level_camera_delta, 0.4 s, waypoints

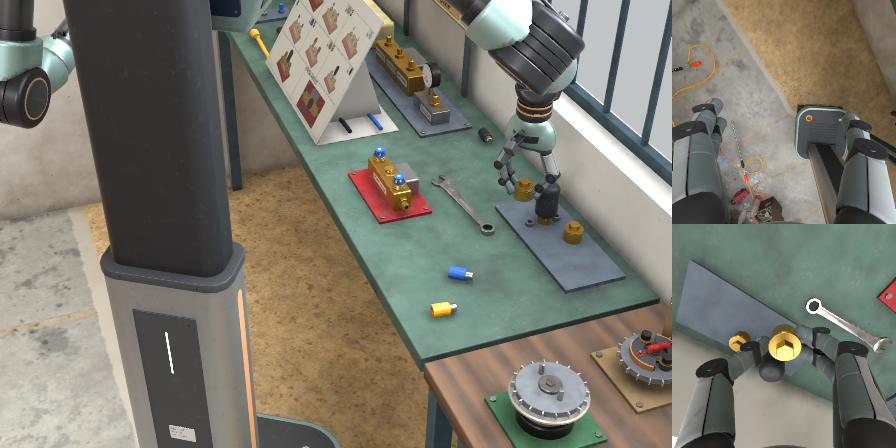R 326 930 1379, 0 100 0, -81 0 59, 26, tips 0 -23 145, 12 20 147, -12 21 146. L -418 848 1616, -2 97 26, 96 8 -25, 126, tips 0 75 145, 12 -74 147, -12 -74 147. Base. Camera 1043, -1 59 81, 100 1 0

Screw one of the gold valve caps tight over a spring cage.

R386500590500519501485t500516494i500486495m500488496 L500500500500500500500 B500500500
